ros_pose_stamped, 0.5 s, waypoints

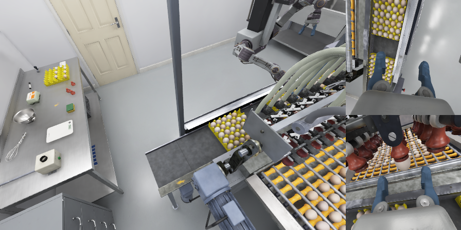R 607 -341 1183, 96 -20 -19, -20 -98 0, 72. L 341 90 1338, 18 -31 -93, -95 21 -25, 72. Base. Camera 721 -1365 1937, -54 32 -78, 60 80 -8
right_pose: {position: {x: 0.6065, y: -0.3412, z: 1.1829}, orientation: {x: 0.769, y: -0.078, z: 0.631, w: 0.066}}
right_gripper: {position: 0.0720}
left_pose: {position: {x: 0.3411, y: 0.0899, z: 1.3381}, orientation: {x: 0.602, y: -0.778, z: 0.180, w: 0.025}}
left_gripper: {position: 0.0720}
base: {forward: 0.0000, left: 0.0000, turn_left: 0.000}

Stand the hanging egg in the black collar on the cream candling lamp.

right_pose: {position: {x: 0.6671, y: -0.3547, z: 1.1825}, orientation: {x: 0.766, y: -0.079, z: 0.634, w: 0.065}}
left_pose: {position: {x: 0.3411, y: 0.0899, z: 1.3381}, orientation: {x: 0.602, y: -0.778, z: 0.180, w: 0.026}}
